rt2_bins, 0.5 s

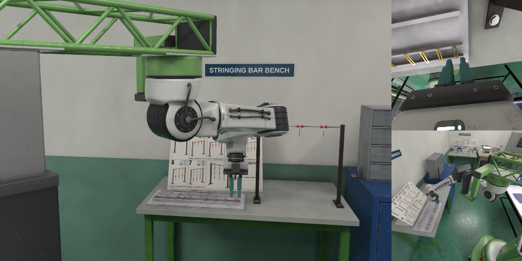R 824 206 874, -21 -17 -96, 62 -78 0, 18. Base. Camera -325 -743 1337, 69 71 -14, 71 -70 0

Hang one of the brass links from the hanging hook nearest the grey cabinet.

0 130 129 115 128 128 128 205 128 128 128
